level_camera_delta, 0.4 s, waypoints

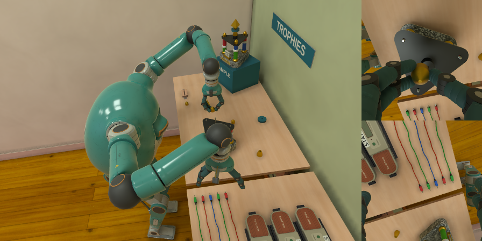R 50 748 499, 0 100 1, -98 0 22, 126, tips 0 -75 146, 12 74 147, -12 74 147. L 67 789 955, 0 100 1, 98 0 -20, 14, tips 0 17 146, 12 -15 147, -12 -15 146. Base. Camera 1056, -8 66 74, 99 11 0

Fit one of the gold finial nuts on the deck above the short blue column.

R500500500 L485503407499459500486t500491497i500508497m500506498
